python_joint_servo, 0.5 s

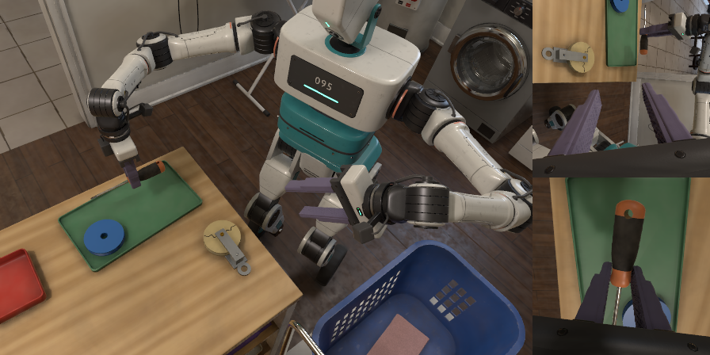R joints 75 47 -62 80 -99 102 -127, 533 -310 102, 0 9 -100, 39 92 8, 26. L joints 100 55 -73 91 -46 81 -136, 466 134 339, 0 -76 -65, 0 -65 76, 56. Torso joints 335. Base. Camera 911 290 999, -54 -29 -79, -57 81 9
right.servo_j([1.301, 0.822, -1.076, 1.404, -1.728, 1.782, -2.213])
right.gripper.move(0.026)
left.servo_j([1.743, 0.957, -1.276, 1.584, -0.804, 1.412, -2.377])
left.gripper.move(0.056)
torso.move(0.335)
base.move(0.000, 0.000, 0.000)

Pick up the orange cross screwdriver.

right.servo_j([1.306, 0.756, -0.934, 1.599, -1.504, 1.770, -1.369])
right.gripper.move(0.000)
left.servo_j([1.743, 0.892, -1.275, 1.649, -0.843, 1.326, -2.280])
